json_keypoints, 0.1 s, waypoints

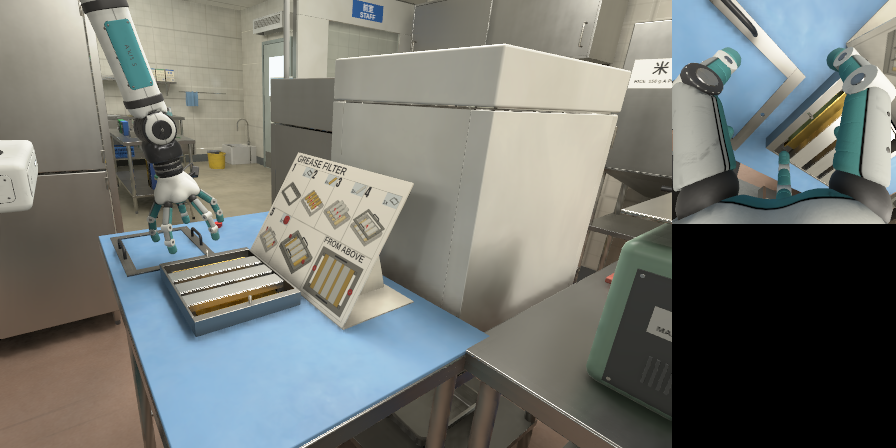R 443 51 84, 22 3 -97, -14 -99 -6, 147, tips 0 -82 147, 77 -25 147, 48 66 147, -48 66 147, -78 -26 147. Base. Camera 221 -859 408, 56 77 -32, 82 -58 4
{"arm": {"points": [416.0, 47.6, 201.2, 454.3, 133.4, 89.2, 430.8, -31.8, 79.3], "thumb": [0.0, -81.5, 146.7], "index": [77.4, -24.9, 146.9], "middle": [47.9, 66.4, 147.0], "ring": [-47.7, 65.9, 146.8], "little": [-78.3, -25.6, 147.0]}, "base": [0.0, 0.0, 0.000]}

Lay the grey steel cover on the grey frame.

{"arm": {"points": [404.6, 114.0, 195.6, 417.8, 200.9, 78.7, 410.3, 33.9, 73.3], "thumb": [0.0, -81.9, 146.6], "index": [77.7, -24.9, 146.9], "middle": [48.0, 66.6, 147.0], "ring": [-47.9, 66.5, 147.1], "little": [-78.4, -25.8, 147.0]}, "base": [-0.2, -0.2, 0.000]}
